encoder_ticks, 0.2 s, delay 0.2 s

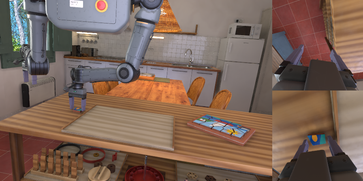R joints 1 -9 -66 78 34 -86 48, 235 131 25, 0 0 -100, -28 -96 1, 68. L joints 5 4 35 97 3 -104 -72, 389 495 133, 0 0 -100, -57 -82 0, 94. Torso joints 596. Base. Camera -872 -200 423, 97 -1 -23, 0 -100 7
2062,1951,1292,2936,2440,1069,2599,68,2108,2096,2441,3152,2077,865,1233,94,596,0,0,2048

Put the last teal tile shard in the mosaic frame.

2061,1950,1295,2933,2438,1074,2598,68,2108,2096,2441,3152,2077,865,1233,94,596,0,0,2048
